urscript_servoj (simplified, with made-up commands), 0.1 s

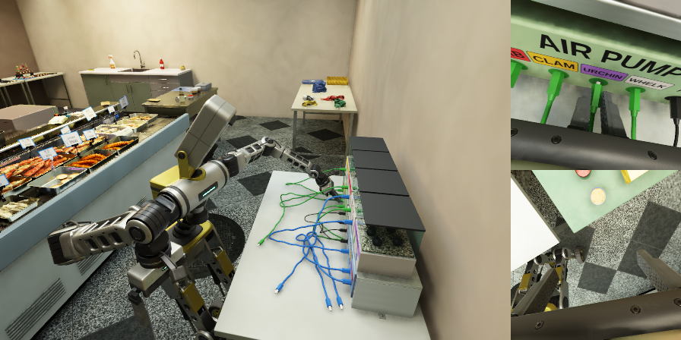R joints 165 70 -138 88 -69 115 -168, 349 -460 361, 0 0 -100, 0 -100 0, 110. L joints 98 86 -125 76 -90 22 11, 471 633 48, 65 19 -74, 29 -96 1, 14. Torso joints 378. Base. Camera 760 -751 911, -45 77 -45, 87 50 -2
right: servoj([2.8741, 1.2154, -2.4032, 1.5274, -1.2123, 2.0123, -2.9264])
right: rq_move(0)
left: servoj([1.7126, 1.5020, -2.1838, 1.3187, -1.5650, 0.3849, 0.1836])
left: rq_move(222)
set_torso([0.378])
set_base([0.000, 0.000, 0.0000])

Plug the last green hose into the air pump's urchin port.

right: servoj([2.8614, 1.2014, -2.4032, 1.5206, -1.2052, 2.0033, -2.9253])
left: servoj([1.6698, 1.4309, -2.1834, 1.2302, -1.4494, 0.3323, 0.1098])
left: rq_move(254)
set_base([0.000, 0.000, 0.0007])
